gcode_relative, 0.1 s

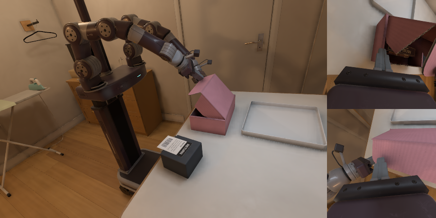R 554 59 200, 43 52 -74, 40 -84 -37, 0. L 578 130 97, 61 -32 -72, -1 -92 40, 0. Base. Camera 828 -715 502, -50 72 -48, 86 47 -18

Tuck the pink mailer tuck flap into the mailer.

T1 G91 G1 X0.0 Y-0.2 Z-10.1
T2 G91 G1 X-0.1 Y-0.1 Z0.3
